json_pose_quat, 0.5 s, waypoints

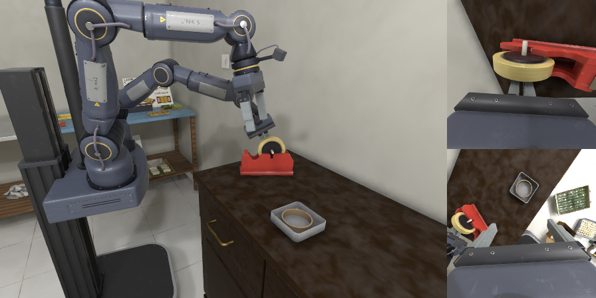R 462 -422 283, 19 -18 -97, -68 -74 0, 110. L 651 -186 95, 46 -18 -87, -81 31 -49, 7. Base. Camera 171 -972 457, 31 87 -38, 94 -34 0
{"right": {"position": [0.462, -0.422, 0.283], "rotation": [0.048, 0.924, -0.360, 0.120], "gripper": 0.110}, "left": {"position": [0.651, -0.186, 0.095], "rotation": [0.144, -0.550, 0.795, -0.211], "gripper": 0.007}, "base": [0.000, 0.000, 0.000]}

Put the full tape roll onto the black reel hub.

{"left": {"position": [0.650, -0.185, 0.071], "gripper": 0.028}}
